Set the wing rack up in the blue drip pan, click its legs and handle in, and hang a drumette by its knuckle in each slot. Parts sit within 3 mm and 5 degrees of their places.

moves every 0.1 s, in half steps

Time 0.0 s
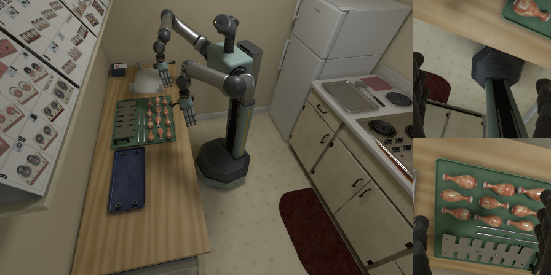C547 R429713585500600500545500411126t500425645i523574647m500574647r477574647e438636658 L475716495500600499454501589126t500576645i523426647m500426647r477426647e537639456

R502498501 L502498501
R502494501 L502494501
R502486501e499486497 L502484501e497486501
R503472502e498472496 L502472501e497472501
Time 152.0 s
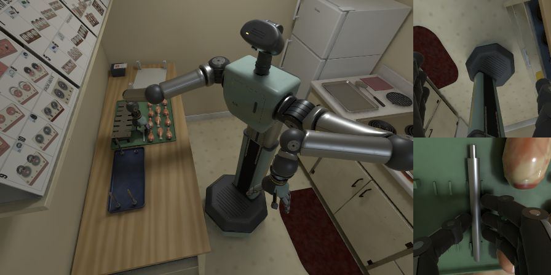C547 R396770511509600503595491529012t500478644i523509646m500508646r477506646e442662472 L565694350500600499406501533126t500576645i523426647m500426647r477426647e637614345

R502504501t500494501i500504500m500504501r500506502
Rt500494501i500504501m500504501r500505501
hold
Rt500495502
Rt500496502
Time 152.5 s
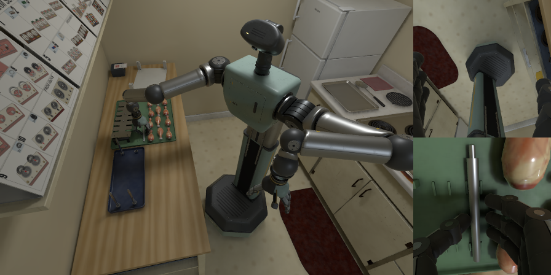C547 R397770511509600503595491529017t500478644i523512647m500512647r477512647e442662472 L565694350500600499406500533126t500576645i523426647m500426647r477426647e637614345

Rt500499502
Rt500500502
Rt500500502
hold
Rt500498502
R502498501500502500500t500496502
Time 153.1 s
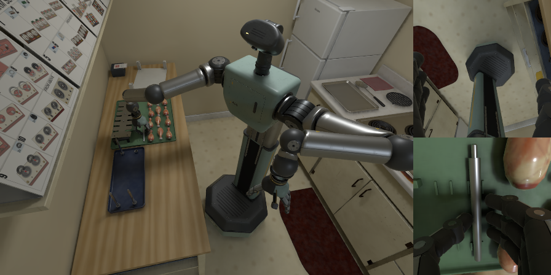C547 R396770510509600503595491529015t500480645i523513647m500512647r477512647e442662472 L565694350500600499406501533126t500576645i523426647m500426647r477426647e637614345

R503490499499504502500t500494501
R499482497500508504500t500493500
R498476499499512506500t500498499
R500478500499510506500t500501499r500501500
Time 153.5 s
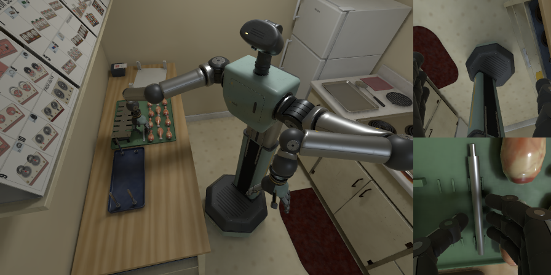C547 R396767510506600502597494524021t500474646i523513647m500512647r477512647e442659470 L565694350500600499406501533126t500576645i523426647m500426647r477426647e637614345

R500484500499508506500t500503499r500501499
hold
Rm500501500
hold
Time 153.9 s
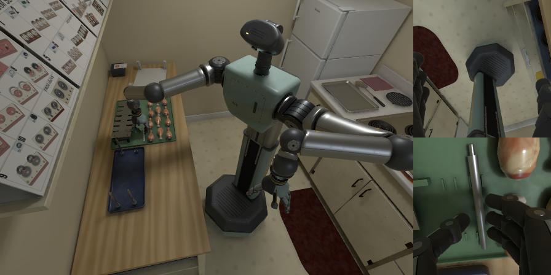C547 R395765510503600502598497520018t500476645i523513647m500512647r477512647e442657469 L565694350500600499406501533126t500576645i523426647m500426647r477426647e637614345

hold
R503510502
R503520502
R502520501
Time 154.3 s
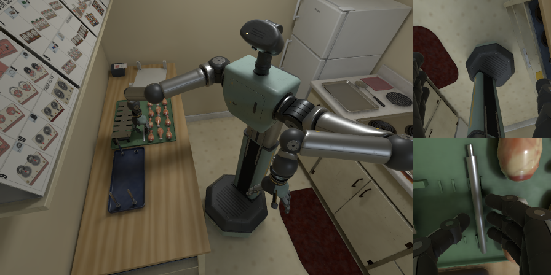C547 R396767510503600502598496520019t500476645i523513647m500513647r477513646e442659469 L565694350500600499406501533126t500576645i523426647m500426647r477426647e637614345

R500516500
R499508502
hold
hold
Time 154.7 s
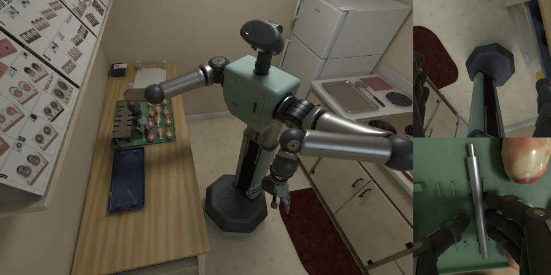C547 R395770510503600502598497520019t500476645i523513647m500513647r477513646e442660470 L565694350500600499406501533126t500576645i523426647m500426647r477426647e637614345

hold
R504502500
R504504500
R503504502
R503504502t500501500
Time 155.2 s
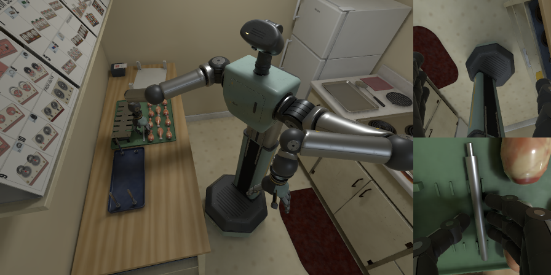C547 R395770510503600502598497520019t500477645i523513647m500513647r477513646e442660470 L565694350500600499406501533126t500576645i523426647m500426647r477426647e637614345

hold
R503504502t500501501
Rt500502501
hold
Ri500490496m500491497r500490496
Ri500488495m500488495r500487495
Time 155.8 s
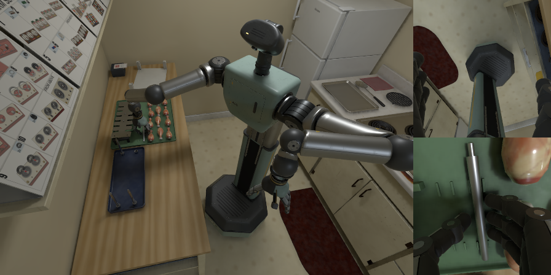C547 R395770510502600501598498520016t500478645i523511646m500512647r477511646e442660470 L565694350500600499406501533126t500576645i523426647m500426647r477426647e637614345

Ri500489495m500489495r500488495
R503506502t500500499i500490495m500491495r500489494
Ri500489494m500489494r500488494
Rt500501498i500488493m500488493r500488493
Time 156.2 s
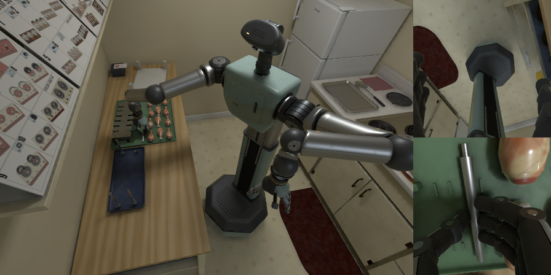C547 R396770510503600501598497520007t500476645i523499640m500500641r477500640e442661470 L565694350500600499406500533126t500576645i523426647m500426647r477426647e637614344

Rt500503498i500490494m500489493r500489494
Rt500505498r500492495
Rt500510497i500496497m500495496r500495497
hold
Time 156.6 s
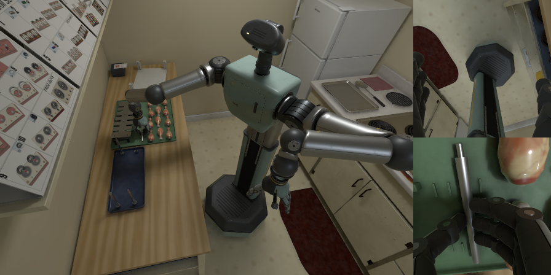C547 R396770510503600502598497520005t500473645i523496638m500496638r477496638e442661470 L565694350500600499406500533126t500576645i523426647m500426647r477426647e637614344

hold
R496506500501500494500t500502500i500512508m500512508r500513508
R494506499502500489500t500505499i500511507m500511507r500511507
R496506500502500489500t500506499i500507505m500507505r500507505
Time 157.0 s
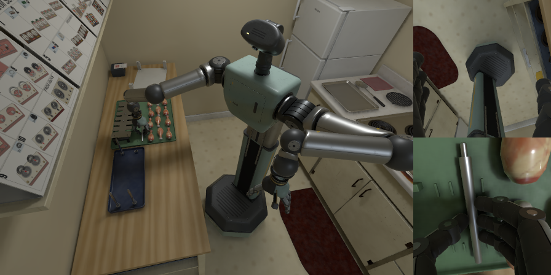C547 R395770510506600502598494520010t500476644i523504644m500504644r477504644e442661472 L565694350500600499406500533126t500576645i523426647m500426647r477426647e637614344

R499506502501500491500t500501500i500503502m500503502r500503502
Rt500504499i500499500m500499500r500499500
R508506502t500504500m500498500r500498500
Rt500505499
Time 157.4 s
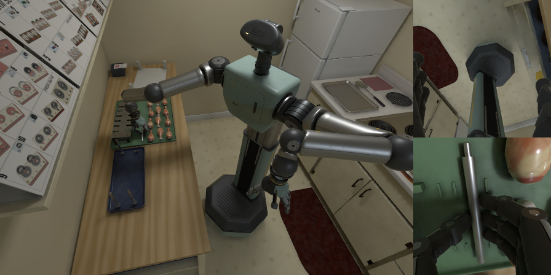C547 R394770510509600503597491520010t500478643i523506645m500506645r477506645e441661474 L565694350500600499406501533126t500576645i523426647m500426647r477426647e637614345

Ri500498500
hold
hold
R508502502t500507498i500498499m500498499r500498499
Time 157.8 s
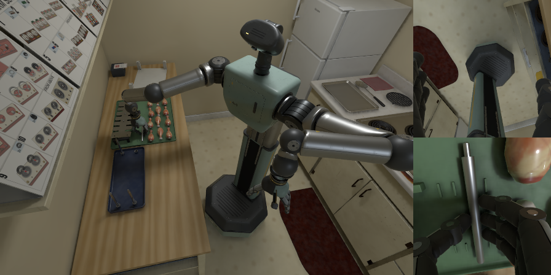C547 R395770510509600502597491520009t500478643i523505645m500505645r477505645e441661474 L565694350500600499406501533126t500576645i523426647m500426647r477426647e637614345

R508496502t500508498
R506480501i500497499m500497499r500497499
R503462499
R503446499i500496499m500496499r500496499
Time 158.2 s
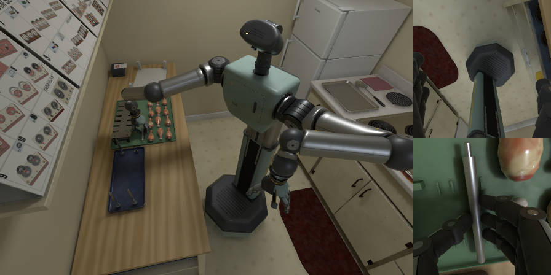C547 R395766510510599503597490520008t500480643i523505646m500505646r477505646e441659472 L565694350500600499406501533126t500576645i523426647m500426647r477426647e637614345

R503440499i500495498
R502450501
R502466501t500507498m500496498r500496498
R501482503
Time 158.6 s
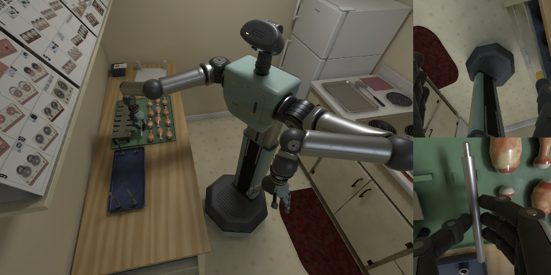C547 R396756510510599503597490520008t500480643i523505646m500505646r477505646e441652470 L565694350500600499406501533126t500576645i523426647m500426647r477426647e637614345

R502494501
hold
hold
R502484501
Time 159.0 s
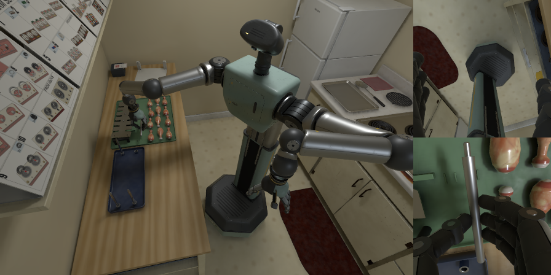C547 R396755510510599503597490520008t500479644i523505645m500505646r477505645e441652470 L565694350500600499406501533126t500576645i523426647m500426647r477426647e637614345

R503468502502500501500
R503456502515502511500
R503452502529504521500
R503462499541502533500
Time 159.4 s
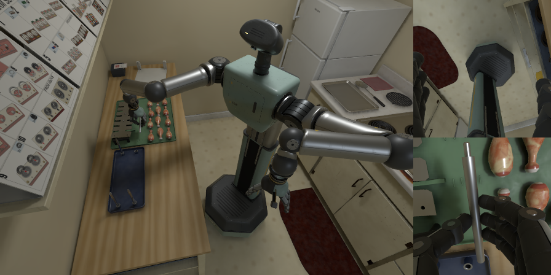C547 R395746511499599517598498517008t500479644i523505645m500505646r477505645e447648459 L565693350500600499406501533126t500576645i523426647m500426647r477426647e637614345

R503478502548500537500
R502488504552496539500
R500490507549492540500
R500492507543490534500
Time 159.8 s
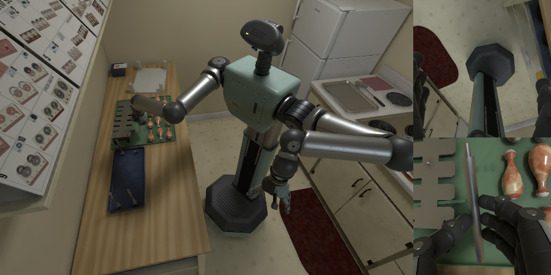C547 R395743511472583548595519524007t500480644i523505645m500505646r477505645e469659435 L565694349500600499406501533126t500576645i523426647m500426647r477426647e637614345

R500494507535488527500e572528458
R501500505530486524500e538466471
R500498504534482524500e512446484
R500496504540478527500e508468491
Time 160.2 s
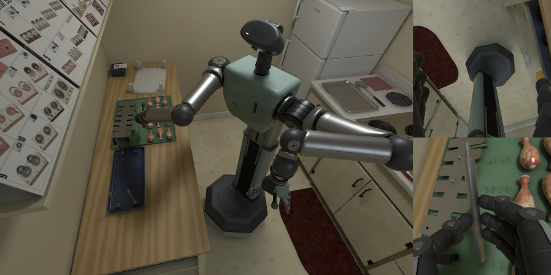C547 R394742512452562562587529540007t500480644i523505645m500505646r477505645e479657429 L565694350500600499406501533126t500576645i523426647m500426647r477426647e637614345

R501494503541472528500e509506496
R500494504543466529500e512542500
R498494508542460527500e515574506
R499494509542456524500e517594514
